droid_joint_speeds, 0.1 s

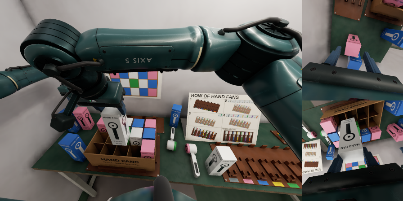R joints 115 -12 -83 91 -89 97 -77, 350 151 359, 41 0 -91, 0 100 -1, 55. L joints 101 51 -108 53 101 -87 -89, 557 476 221, 0 0 -100, -100 -1 0, 64. Torso joints 420. Base. Head 5 36. Camera 116 9 577, 81 7 -59, 9 -100 0

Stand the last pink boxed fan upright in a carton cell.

[0.00, 0.00, 0.00, 0.00, 0.00, 0.00, 0.00, 0.53, 0.00, 0.00, 0.00, 0.00, 0.00, 0.00, 0.00, 0.41, 0.000, 0.000, 0.041, 0.00, 0.00, 0.00]
